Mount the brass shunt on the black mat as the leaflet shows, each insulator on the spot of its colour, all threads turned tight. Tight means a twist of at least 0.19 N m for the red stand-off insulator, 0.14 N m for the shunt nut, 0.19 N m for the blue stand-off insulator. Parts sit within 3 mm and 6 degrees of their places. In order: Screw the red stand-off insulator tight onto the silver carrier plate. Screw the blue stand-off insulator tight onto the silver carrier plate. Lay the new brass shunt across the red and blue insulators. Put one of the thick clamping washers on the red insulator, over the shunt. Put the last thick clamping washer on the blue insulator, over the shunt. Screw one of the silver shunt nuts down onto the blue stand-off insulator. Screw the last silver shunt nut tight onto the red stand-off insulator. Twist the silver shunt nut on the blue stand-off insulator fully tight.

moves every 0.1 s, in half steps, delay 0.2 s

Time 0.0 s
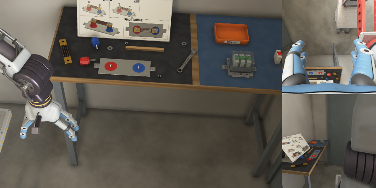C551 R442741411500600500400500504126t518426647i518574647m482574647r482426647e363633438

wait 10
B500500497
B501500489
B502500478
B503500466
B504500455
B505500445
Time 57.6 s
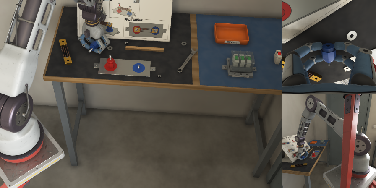C551 R457807563500600500587500451026t519478629i518520630m482519630r482479631e435672506

Rt500495500i500505499m500505499r500496499
Rt500496500m500504500
Rt500499500i500503500m500503500r500498500
Rt500501501m500502501
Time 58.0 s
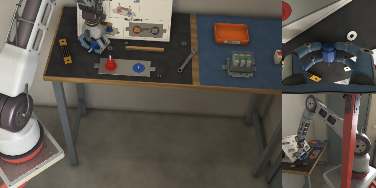C551 R457807563500600500587500451031t519475629i518522630m482522630r482476630e435672506

Ri500501501
Ri500501501
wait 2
R497482495t500504500i500497500m500497500r500503500
R493466486t500505500i500495500m500495500r500505500
R480462465
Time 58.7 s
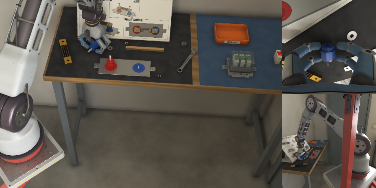C551 R457807563500600500587500451035t519474630i518526630m482525630r482474630e435672506

R472476449t500503500i500500501m500495500r500505500
R473488451i500502500r500504500
R479498463t500502500i500502500
R488502479t500498500i500498499r500501500
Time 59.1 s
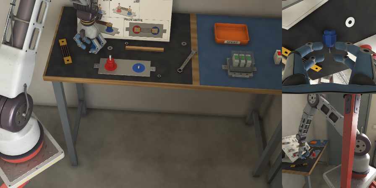C551 R453800556500600500587500451027t519480630i518522631m482520630r482480630e432665500

Rt500501499i500493498m500496498r500504498
Rt500502500i500497500m500499500r500500501
Rt500500501i500500501r500500501
Rt500502499i500498499m500497499r500503499
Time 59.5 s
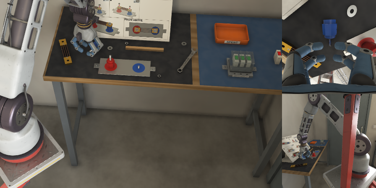C551 R450801552500600500587500451026t519479630i518521630m482518630r482482630e431662498

Rt500500501i500499501m500501501r500499500
Rt500502500i500498500m500499500r500502499
Rt500500501m500502501r500498501
R500502500
R504516498
R505530497
R504532498
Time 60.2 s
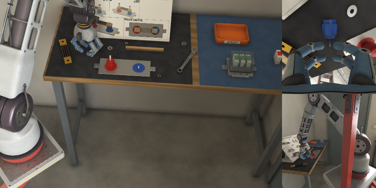C551 R450801552500600500587500451020t519482631i518518630m482517630r482483630e431663498

R500526500
R500518500
R500512500
hold
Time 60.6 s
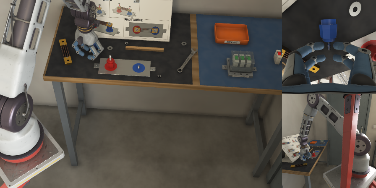C551 R451807552500600500587500451020t519482631i518518630m482517630r482482631e433666501

hold
R500500500t500502500i500499500m500499500r500502500
Rt500506500i500495500m500495500r500505500
hold
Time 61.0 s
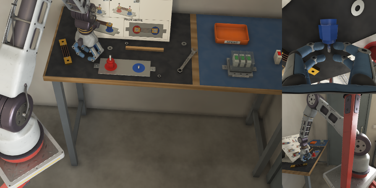C551 R451808552500600500587500451020t519482631i518518630m482517630r482482631e433667502

Ri500495500m500495500r500505500
Rt500503500i500495500m500495500r500505500
Rt500503500i500495500m500495500r500505500
Rt500503500i500495500m500495500r500505500
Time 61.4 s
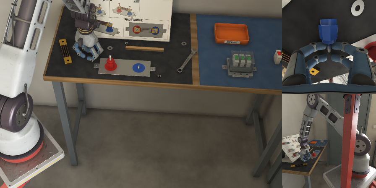C551 R451808552500600500587500451009t519487631i518513630m482512630r482488631e433667502

Rt500504500i500495500m500495500r500505500
Rt500504500i500495500m500495500r500505500
Rt500500499i500499499m500499499r500501499
Rt500500498i500497498m500498498r500503498
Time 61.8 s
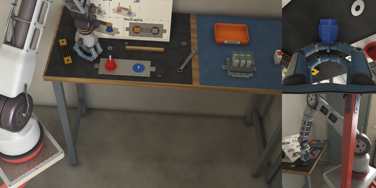C551 R451808552500600500587500451001t519491631i518508631m482507631r482493631e433667502

hold
Rt500503499i500496498m500496498r500504498
Rr500504498
Ri500497499
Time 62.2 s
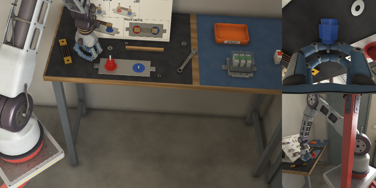C551 R451808552500600500587500451000t519491630i518507630m482507630r482494631e433667502

hold
R502492504
R504482507
R508476512
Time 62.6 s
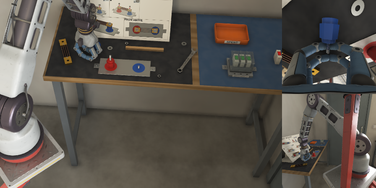C551 R451808552500600500587500451000t519493630i518505630m482506630r482494631e433667502

R509474513
R509474518
R510474520
R512478521
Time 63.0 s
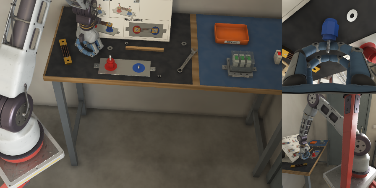C551 R453803554500600500587500451000t519493630i518505630m482506630r482494631e433665500

R513482522
R512488523
R512490523
R512492523i500498499
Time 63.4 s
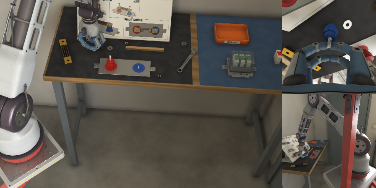C551 R455799559500600500587500451000t519493630i518505630m482506630r482494631e433665500

R512496521i500498499
R507498514t500497500i500503500m500501500r500499499
Rt500490501i500512501m500510501r500489500
Rt500485501i500517501m500516501r500484500
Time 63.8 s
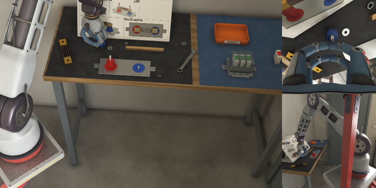C551 R458798563500600500587500451000t519492630i518506630m482506630r482494631e434667501

Rm500515500r500485500
Rt500493499i500509500
Rt500498500r500496500
Rt500499499
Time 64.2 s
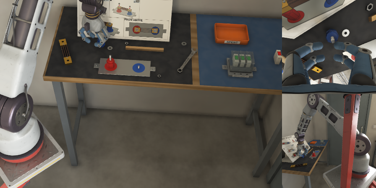C551 R458797563500600500587500451025t519479631i518520631m482519631r482481630e434667501

hold
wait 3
R519500515
R533502530
R532506533
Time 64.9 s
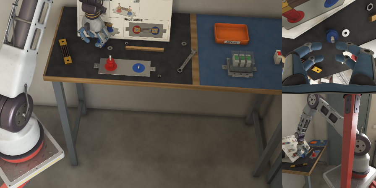C551 R458797563500600500587500451031t519476630i518524631m482523630r482477630e434667501

R519508524
R511518513
R504528504
R501530502
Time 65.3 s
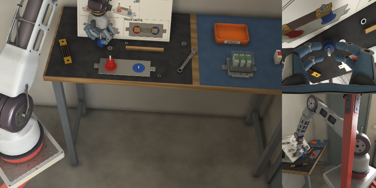C551 R463799569500600500587500451031t519476630i518524631m482523630r482477630e437671504

R500528500
R500520500
R500516500
hold
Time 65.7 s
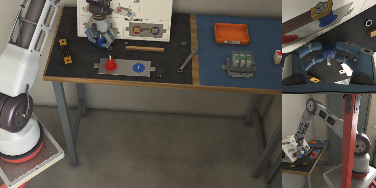C551 R464805570500600500587500451031t519476630i518524631m482523630r482477630e438675507

hold
Rt500503500i500498500m500498500r500501500
Rt500506500i500495500m500495500r500505500
Ri500495500
Ri500495500m500495500r500505500
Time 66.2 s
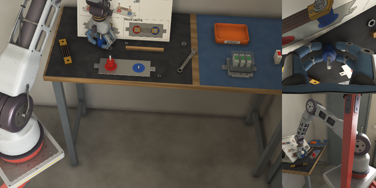C551 R464806570500600500587500451031t519476630i518524631m482523630r482477630e439676508

Rt500502501i500495500m500495500r500505500
Ri500495500m500495500r500505500
Rt500502500m500501500r500499500
Rt500499499i500499499m500499499r500501499
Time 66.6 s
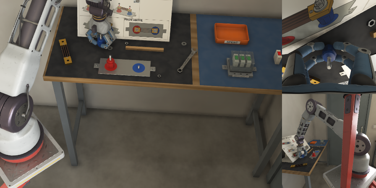C551 R464806570500600500587500451019t519482630i518517631m482518631r482482631e439676508

Rt500502498i500495497m500494497r500506497
Rt500504497i500491495m500490495r500510495
Rm500491496
hold
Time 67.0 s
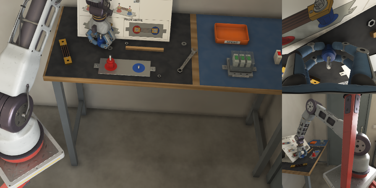C551 R464806570500600500587500451016t519483630i518515630m482516630r482483630e439676508

Rm500493497r500510496
hold
hold
R500492500r500510495
R501482497500494500500
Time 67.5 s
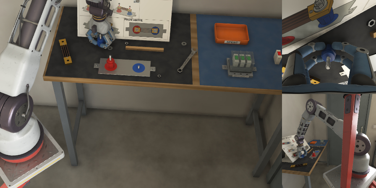C551 R464806570500600500587500451014t519484629i518515630m482515630r482483630e439676508

R516464488500460500500
R532454475500422500500
R548456463498400501500r500511494
R556468454498396501500t499504498i500490495m500491496r500512494
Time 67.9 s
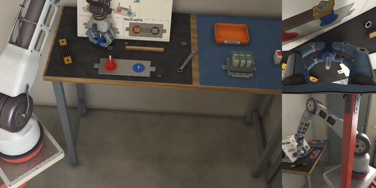C551 R465802569500600500592500461014t519484629i518515630m482515630r482483631e438674506

R561480452498396501500t499505498i500489494m500490495r500514493
R563486451500396500500i500488494
R563492451500396500500t500506497
R563494451500398500500
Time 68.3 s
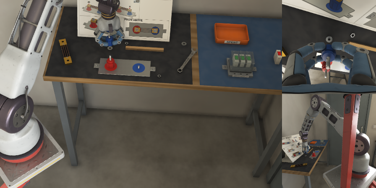C551 R476795560500600500595500531014t518484630i518514630m482515630r482483631e443668498

R563498451498398501500
R564500450498396501500
R563506451500396500500
R561510452500398500500
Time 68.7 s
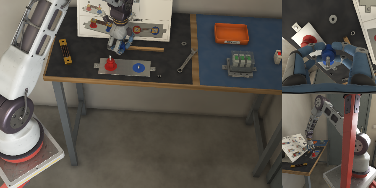C551 R489794550500600500550500587014t519484630i518514630m482515630r482483631e450666492

R555514457499406498500
R547518463499418498500
R531522473500436500500
R521522483500452500500
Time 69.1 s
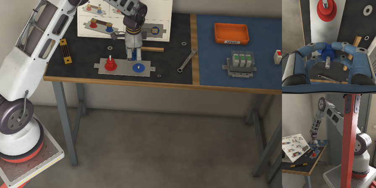C551 R501796540500600500481500598014t519484630i518514630m482515630r482483631e457667488

R510512493499474498500
R504504498499490498500
hold
hold
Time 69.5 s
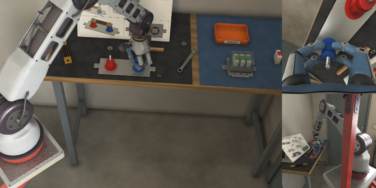C551 R506800536500600500449500586014t519484630i518514630m482515630r482483631e461669487

R498500501
hold
hold
hold
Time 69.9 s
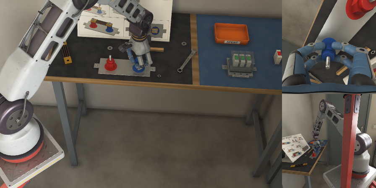C551 R506800536501600500448500585014t519484630i518514630m482515630r482483631e461669487

R501504502
R502508504
R499512503
R498510501
R500512500
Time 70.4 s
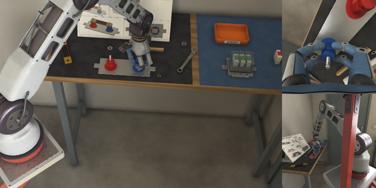C551 R506801536501600500448500585014t519484630i518514630m482515630r482483631e461670487

R500512500
R500514500
R500510500
hold
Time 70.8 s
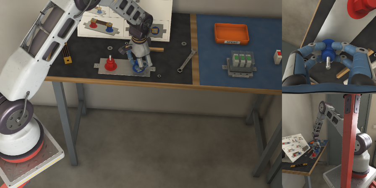C551 R506804536500600500448500585013t519485630i518514630m482515630r482483631e462671488

hold
R501502502501542502500
R501502502501584502500
R501502502500606500500
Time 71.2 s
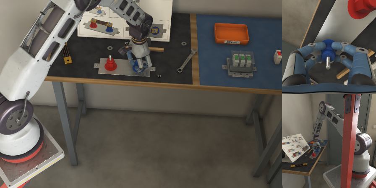C551 R506804536501600500449500586013t519485630i518514630m482515630r482483631e462672489

R501502502500608500500
R503502501500608500500
R503502501500608500500
R503502501500608500500
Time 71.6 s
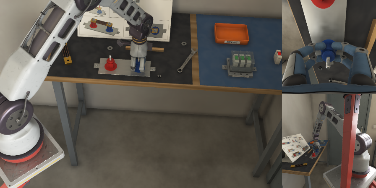C551 R506804536500600500520500598013t519485630i518514630m482515630r482483630e462672489

R503502501502608499500
R502502499502608499500
R502502499502608499500
R502502499500608500500
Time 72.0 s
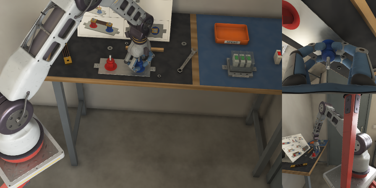C551 R506804536500600500583500556013t519485630i518514630m482515630r482483630e462672489

R502502499500608500500
R502502499500608500500
R500502500502608499500
R499502498502608499500
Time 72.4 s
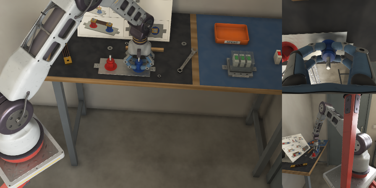C551 R507804536500600500600500493013t519485630i518514630m482515630r482483630e463672489

R499502498500608500500
R499502498500608500500
R499502498500608500500
R499502498500608500500
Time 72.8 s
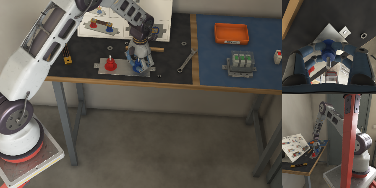C551 R507804536500600500567500425013t519485630i518514630m482515630r482483630e463672488

R497502499500608500500t500504498i499489494
R498502501499608498500
R498502501499600498500t500503499i500492496m500493497r500511495
R498500501500566500500t500501499i500497498m500497499r500504498
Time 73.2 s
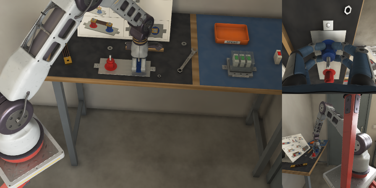C551 R507804535500600500496500400013t519485630i518514630m482515630r482483630e463672488

R501498502500528500500t500499500i500501500m500500501r500500501
Rm500501500r500499500
R501498502500502500500t500499500i500501500
Rt500499500i500501500m500501499r500498500
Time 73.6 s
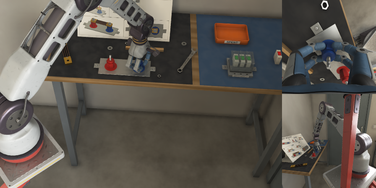C551 R506804536500600500449500414014t519484630i518515631m482516631r482483631e463672488

R501500502500494500500t500496500i500503500m500503500r500496500
R500500500500458500500t500493500i500508499m500505499r500493499
R500500500500418500500t500495500i500508499m500506499r500496499
R500500500500394500500i500505500m500504500r500499500
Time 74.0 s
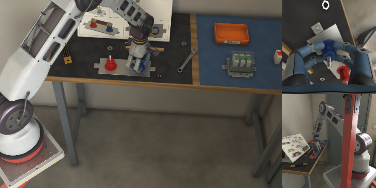C551 R507804536500600500453500412019t519482630i518517631m482518631r482480631e463672488

R501500502500390500500i500501501m500501501
R500500500500390500500
R500500500500390500500i500499500
R500500500500390500500
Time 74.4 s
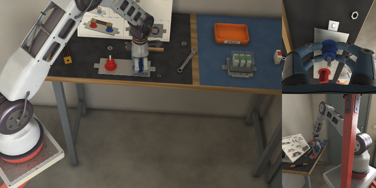C551 R507804536500600500514500401029t519478630i518523630m482523630r482477630e463672488

R500500500500390500500
R498500501500388500500
R498500501500388500500
R500500500500390500500
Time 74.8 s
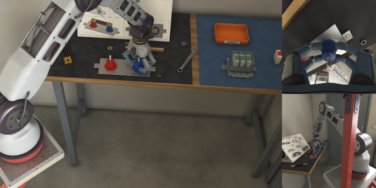C551 R507804536500600500585500448029t519478630i518522631m482522631r482478630e463672488

R500500500500390500500
R500500500500390500500
R498500501500390500500
R500500500498390501500
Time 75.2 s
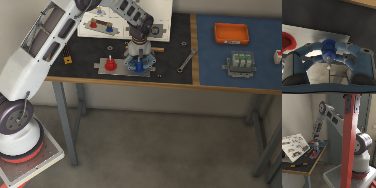C551 R506804536500600500599500515029t519478630i518522631m482522631r482478630e462672488

R500500500498390501500
R500500500500390500500
R498500501500390500500
R500500500500390500500
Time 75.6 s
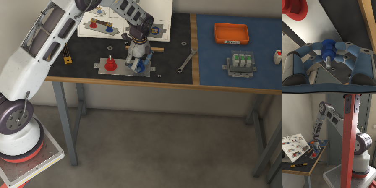C551 R506804536500600500552500586029t519478630i518522631m482522631r482478630e462672489

R500500500500390500500
R499500498500390500500
R499500498498390501500
R500500500498388501500
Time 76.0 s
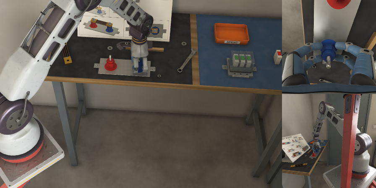C551 R506804536500600500476500597029t519478630i518522631m482522631r482478630e462672488

R500500500500388500500t500501501i500498500m500498500r500502500
R500500500500390500500t500504501i500495500m500495500r500505500
R502500499500398500500t500504500m500495500
R502500499500432500500t500504500i500495500m500495500r500505500
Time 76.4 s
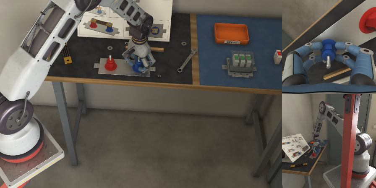C551 R506804536500600500414500551027t519478631i518522631m482521631r482479630e462672488

R500500500500470500500t500503500i500495500m500495500r500505500
R500500500t500503500
Rt500503500i500499500m500500499r500499500
Rt500501498i500496497m500495497r500504497
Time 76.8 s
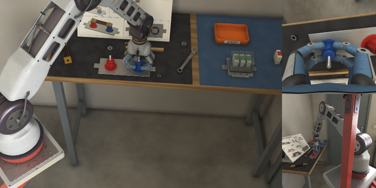C551 R506804536500600500401500513017t519483631i518516631m482516631r482483631e462672488

Rt500503497i500491495m500490495r500509495
R500500500500508500500r500510495
R500498500500544500500t500504498i500491496
R498498501500584500500i500492496
R498498501500606500500i500493496m500491496r500508496
